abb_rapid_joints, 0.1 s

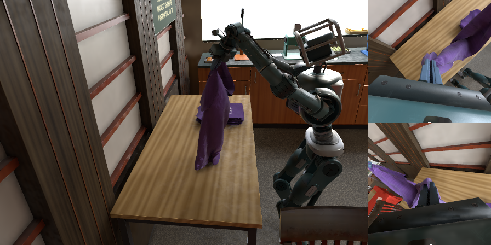R joints 103 45 -56 96 -89 72 -153, 535 -134 1368, 65 59 -48, 57 -80 -20, 3. L joints 131 35 -84 59 108 -98 -23, 540 223 1409, 46 -31 -83, -78 -59 -21, 4. Torso joints 427. Base. Camera 423 1525 1811, 19 -87 -46, -98 -17 -7
T_ROB_R: MoveAbsJ [102.9,45.3,-55.6,95.7,-89.3,71.9,-152.7], vmax, fine, tool0;
T_ROB_R: g_MoveTo 2.8;
T_ROB_L: MoveAbsJ [131.2,34.8,-84.2,58.8,108.4,-97.9,-23.2], vmax, fine, tool0;
T_ROB_L: g_MoveTo 3.8;
Set_torso [426.7];
Set_base [0.0,0.0,0.0];

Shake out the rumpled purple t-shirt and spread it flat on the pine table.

T_ROB_R: MoveAbsJ [105.9,44.5,-55.4,92.3,-89.0,75.2,-151.8], vmax, fine, tool0;
T_ROB_R: g_MoveTo 0.0;
T_ROB_L: MoveAbsJ [133.5,34.8,-84.4,57.1,106.7,-98.2,-16.5], vmax, fine, tool0;
T_ROB_L: g_MoveTo 0.0;
